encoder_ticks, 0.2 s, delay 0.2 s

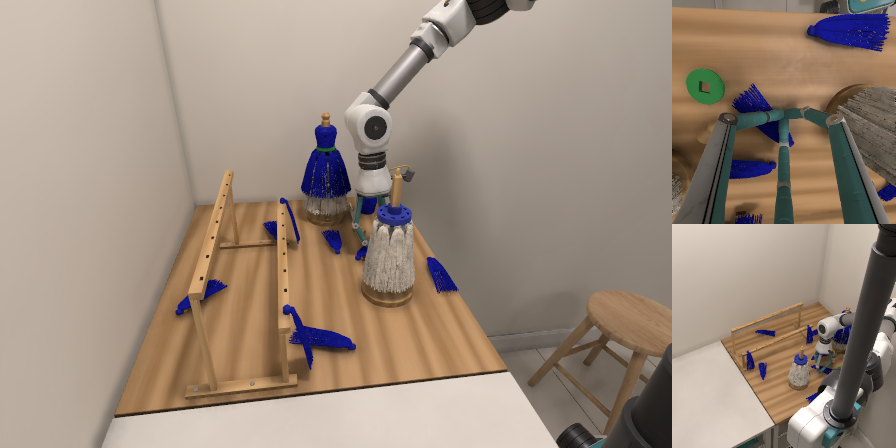R joints 66 75 -112 75 -75 50 127, 371 -518 24, -8 12 -99, 70 71 3, 0, tips 0 -6 200, 5 3 200, -5 3 200. Torso joints 530. Base. Camera 761 143 518, -34 -80 -49, -92 38 1
2800,2907,775,2897,1196,2615,3489,0,0,-6,200,5,3,200,-5,3,200,530,0,0,2048

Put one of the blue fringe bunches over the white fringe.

2825,2932,787,2919,1177,2650,3497,0,0,0,198,-3,-2,197,1,-1,197,531,0,0,2048
